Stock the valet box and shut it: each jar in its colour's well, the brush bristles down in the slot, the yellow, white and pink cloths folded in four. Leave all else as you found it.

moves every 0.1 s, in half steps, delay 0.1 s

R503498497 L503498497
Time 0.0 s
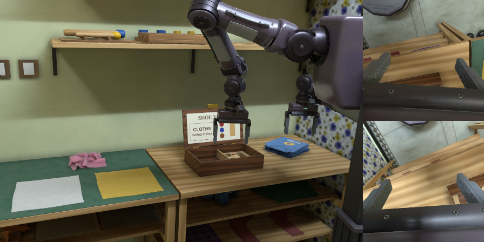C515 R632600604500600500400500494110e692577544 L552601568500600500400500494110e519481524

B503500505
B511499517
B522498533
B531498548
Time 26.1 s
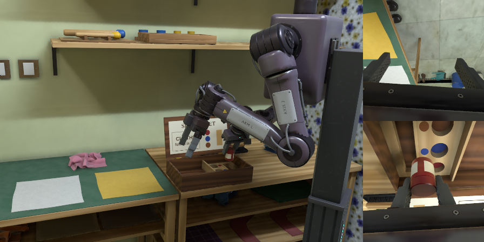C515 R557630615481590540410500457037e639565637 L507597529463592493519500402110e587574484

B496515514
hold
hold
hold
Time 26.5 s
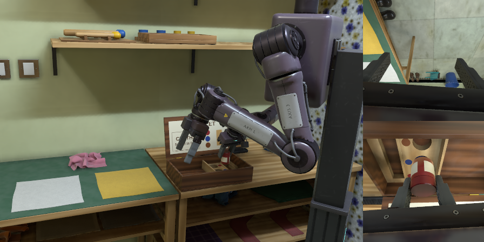C515 R553630607480590539411500454037e632565630 L506597521463592492522500403110e586574475

hold
hold
hold
hold
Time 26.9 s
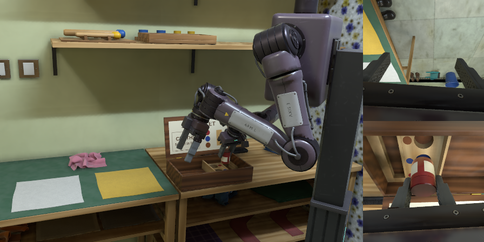C515 R553630608480590539411500454037e632565630 L506597521463592491522500403110e587574475

hold
hold
hold
R488498522
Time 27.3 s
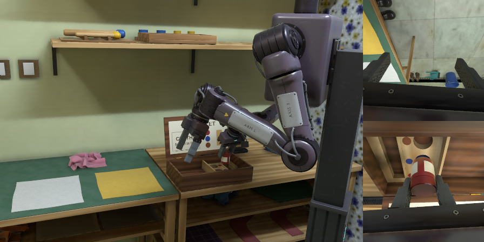C515 R553630608480590539411500454037e632565630 L506597521463592491522500403110e587574475

R473498549
R465498572500498500500
R463500583
R468500574
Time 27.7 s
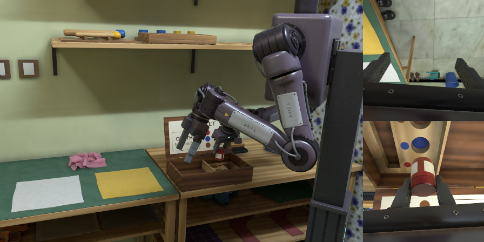C515 R547630620480590538412500453037e639570620 L506597521463592492522500403110e587574475

R476500557
R487498532
hold
hold
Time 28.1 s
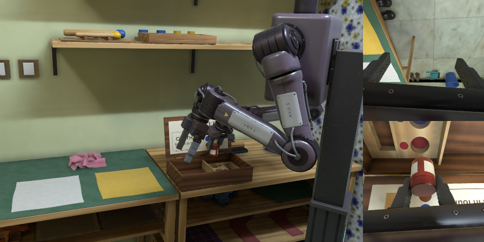C515 R542630630480590538412500453037e640574610 L506597521463592491522500403110e587574475

hold
R504524498
R506552500
R504560498
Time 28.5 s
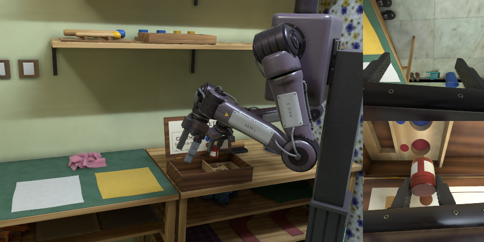C515 R543632630480590538412500453037e641574609 L506597521463592492522500403110e587574475

R503554497
R503548497
R503540500
R501522499
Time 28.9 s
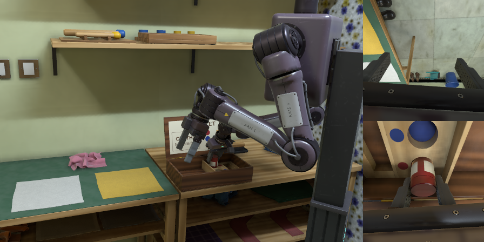C515 R543645630480590539412500453037e640576602 L506597521463592491522500403110e587574475

R501506499
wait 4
R503498500
hold
R501498501
hold
